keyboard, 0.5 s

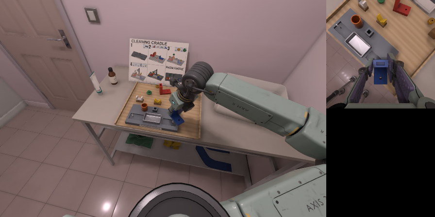R 49 463 411, -19 93 33, 86 0 51, 31. Camera 569, 0 74 67, 100 0 0

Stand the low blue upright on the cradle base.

> a35 f8 q41 x10
